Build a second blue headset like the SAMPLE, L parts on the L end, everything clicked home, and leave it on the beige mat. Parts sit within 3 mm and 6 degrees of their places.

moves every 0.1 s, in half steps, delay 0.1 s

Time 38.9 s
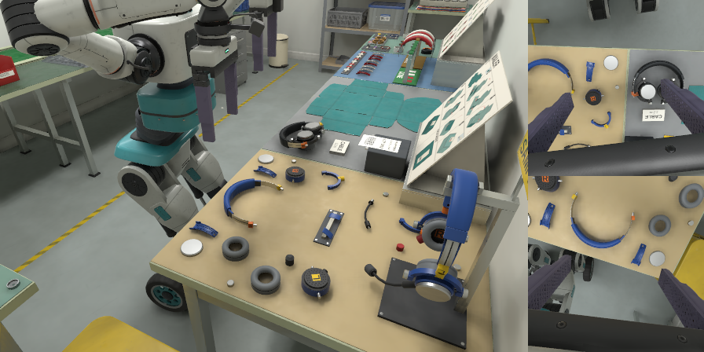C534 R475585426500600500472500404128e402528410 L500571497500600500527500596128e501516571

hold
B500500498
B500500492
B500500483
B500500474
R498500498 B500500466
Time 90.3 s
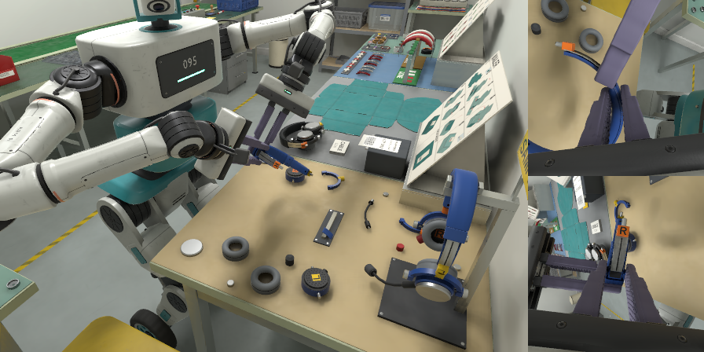C534 R496602425547555569453582467027e396576349 L492606430453581465412454513015e540548527

L528520514
L526520512
hold
L524518510
R488490494 L516512508506494498500
R490492494502498502500 L506506504504496500500
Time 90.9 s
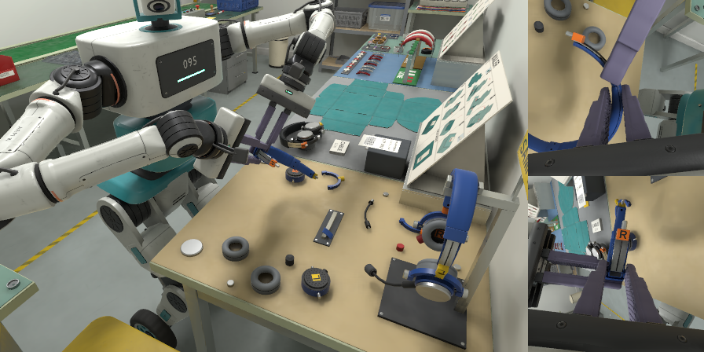C534 R496601425547554569453582467027e395576349 L493606431454582465411455512017e540547527

R494496494500500502500 L500502500502498502500
R498500496500500500510 L496498498500500502500
R502502498
hold
hold
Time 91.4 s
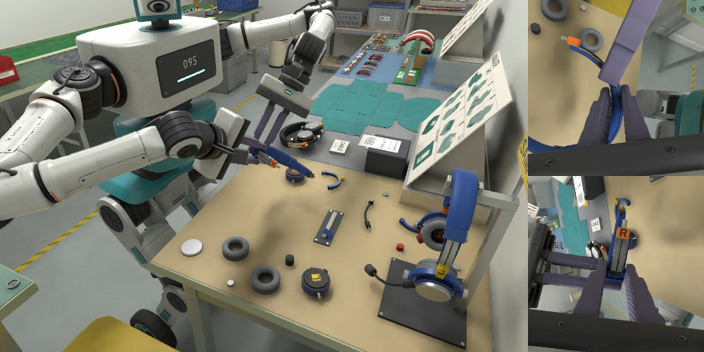C534 R495601424546555570453582467027e395576349 L492606430453581465412454513016e540548527

hold
hold
R498498496 L496498506
R492486476 L486492532
R492480454496500502493 L472488552
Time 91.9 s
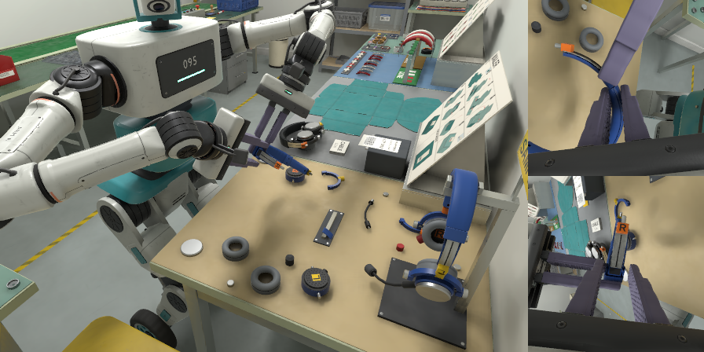C534 R495601424547555570453582467036e395576349 L492606431453581465412454512015e540548528

R522502446482496506500 L454496534
R558532448466492512500 L446510504
R574550459454490516500 L464512492
R574552471448488518500e636468513
R568550479446486520500
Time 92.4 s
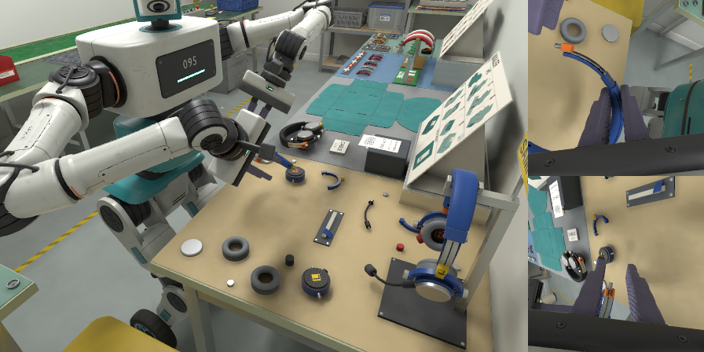C534 R504605411538572558449569448029e409574349 L482606437453581466412454512015e539546531

R566552481444484522500
R566554483446484524500
R566556485448482524500
R568562485452482524500
R566566485460486522500
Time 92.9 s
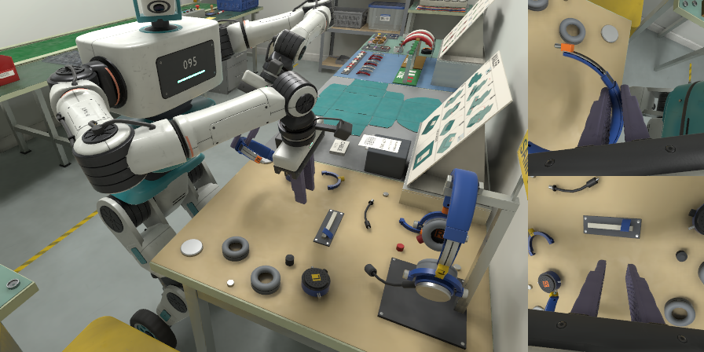C534 R522620406512597520451523416029e446564363 L481606437453581465412454512015e539546530

R550558490474492512500
R532546494488496504500
R516528498
hold
hold
